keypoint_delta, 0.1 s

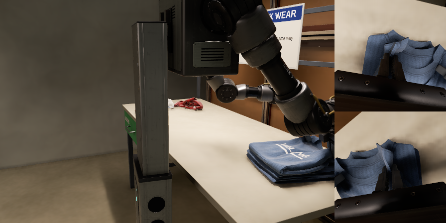R 663 431 1007, 31 92 24, 16 20 -97, 9. L 641 432 1167, 37 92 -13, 16 -20 -97, 8. Base. Camera 1340, 0 24 97, 100 1 0

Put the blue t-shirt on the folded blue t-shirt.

R512515501492503495491501504 L512515503490503503492501494 B500500500
